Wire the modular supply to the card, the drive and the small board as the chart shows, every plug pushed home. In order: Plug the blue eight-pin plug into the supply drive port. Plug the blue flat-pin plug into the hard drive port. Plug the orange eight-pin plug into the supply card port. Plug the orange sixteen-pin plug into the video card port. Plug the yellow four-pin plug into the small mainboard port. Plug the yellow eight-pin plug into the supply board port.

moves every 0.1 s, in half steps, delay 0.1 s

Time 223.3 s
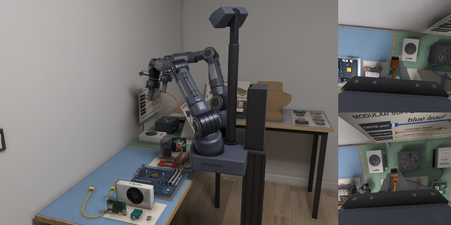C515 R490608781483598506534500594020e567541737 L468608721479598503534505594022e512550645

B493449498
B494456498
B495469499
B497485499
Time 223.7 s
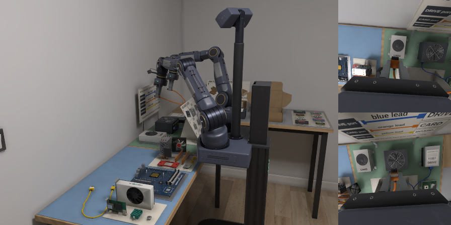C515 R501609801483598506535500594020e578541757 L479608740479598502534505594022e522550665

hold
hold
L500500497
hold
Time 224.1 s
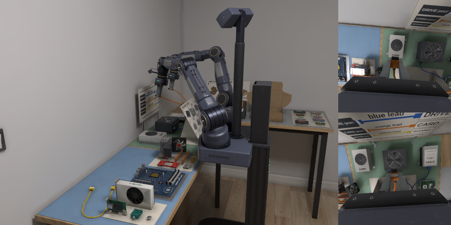C515 R502608801483598506535500594020e580541760 L479608741479598503534505594022e524549667

hold
hold
hold
hold
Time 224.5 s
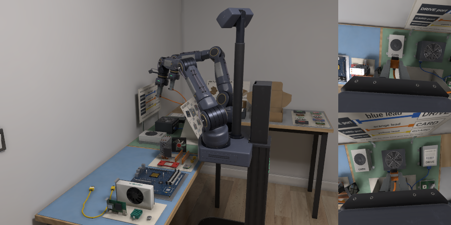C515 R502609802483598506535500594020e580541760 L480608742479598503534505594022e524550668

hold
R506522495497500492500 L506522495498500494500
R511548492493500480500 L510548493495500486500
R514578489490500470500 L508578491493500480500
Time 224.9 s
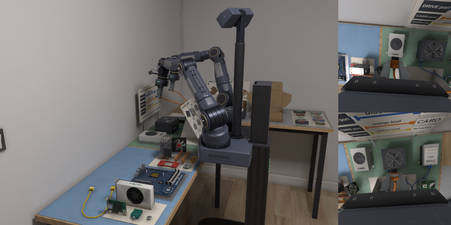C515 R503612802487599504535500594020e579542760 L481612741482598502534505594022e524550668

R519594489489500466500 L510596490491498477500
R526604485488500464500 L514606489491498477500
R531602482487500465500 L517604490493500478500
R536600481489500468500 L519602489493500480500
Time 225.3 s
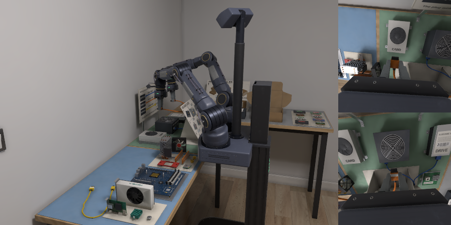C515 R507633799513599495535500594020e568550767 L483633740498600495534506594022e518558672

R539600481490500470500 L520604487494500482500
R539600481491500474500 L524604489496500488500
R537600483493500480500e471554529 L529602486498498491500
R529598486 L536598485499498496500
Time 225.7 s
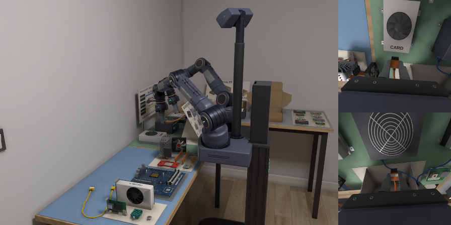C515 R515655796533593488535500594020e558561772 L487656738510599490535506594022e512568676

R520600490502500506500 L540598483
R509582496511500529500 L534580485503502508500
R503564498516500545500 L526562488506502515500
R499538498516500545500 L515538494507502520500
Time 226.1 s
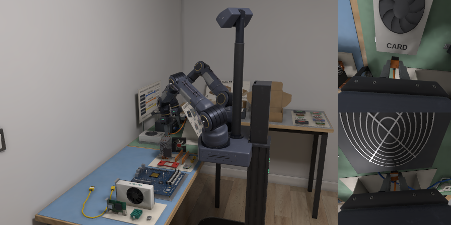C515 R519676795523597492535500594020e558567777 L495676735508599491535506594022e512572680

R496520498512500533500 L506522495506500518500
R496508498506500518500 L500508497504500509500
hold
R499498498501498502500
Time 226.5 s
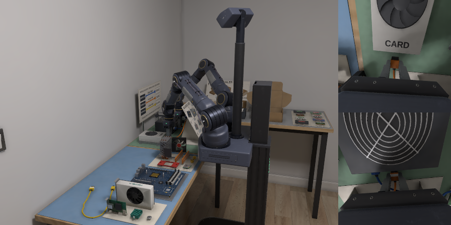C515 R518680794503600498535500594020e565563777 L496680735498600495534505594022e517570682

hold
hold
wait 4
R500496497
hold
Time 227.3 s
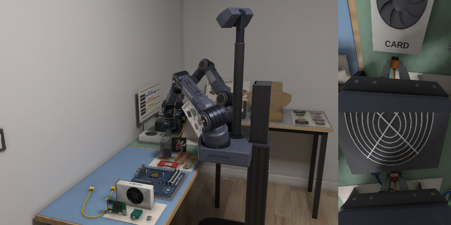C515 R518680795503600499534500594020e565563777 L496680735498600495534505594022e517570682

hold
hold
R494498502 L491500502
R486500508500502500500 L482500506503500500500
R485500506 L484500505
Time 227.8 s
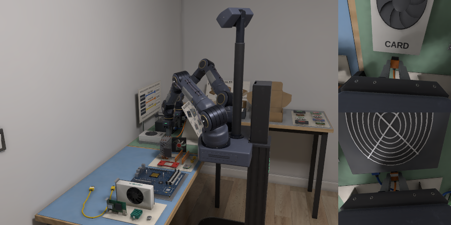C515 R517680795503600499534500594020e565563777 L495680735498600495534505594022e517571682

R491498502 L490498503
R494496499 L494498499
R493498500 L493498500
R490498503501500502500 L490498503501500502500
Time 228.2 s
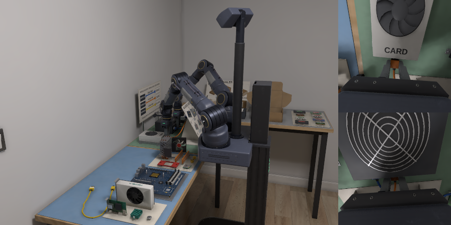C515 R515680796503600499535500594020e564564778 L492680736499600496534504594022e515572682

R487498502502500503500 L487498502502500503500
R485496504 L485498504504500505500
R484496505502498506500 L481498504
R479496505 L478496507504500505500
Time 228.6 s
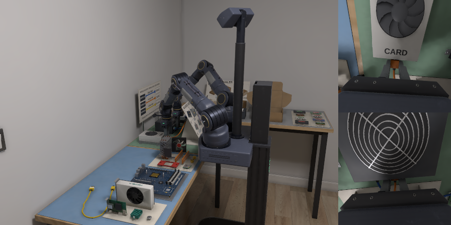C515 R514680796503600499535500594020e563565778 L492680737499600496535504594022e515573682

R478496507503500508500 L476496508503500508500
R476496508 L472496509
R476494508503500508500 L470496510506502508500
L472496509
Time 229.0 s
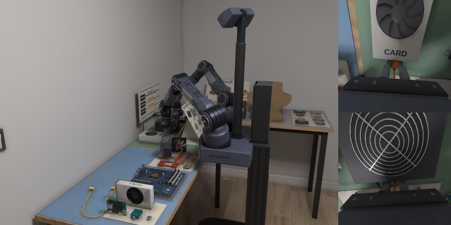C515 R513680797502600499535500594020e562566778 L491680737498600496534505594022e515574682

hold
L476496508503500508500
hold
hold
